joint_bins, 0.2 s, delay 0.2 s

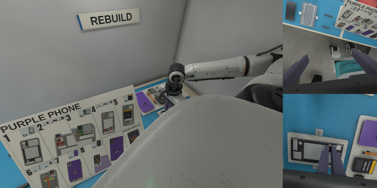R joints 98 105 -121 126 -107 74 -42, 256 -451 42, -1 -2 -100, 92 -40 0, 7. L joints 160 33 -116 91 -34 107 -127, 329 176 509, 0 0 -100, 0 -100 0, 128. Torso joints 388. Base. Head -51 44. Camera 122 -64 561, 45 -56 -69, -78 -63 0

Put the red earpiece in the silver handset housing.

127 127 127 127 127 126 128 9 128 128 128 128 128 128 128 255 128 128 128 128 128 128
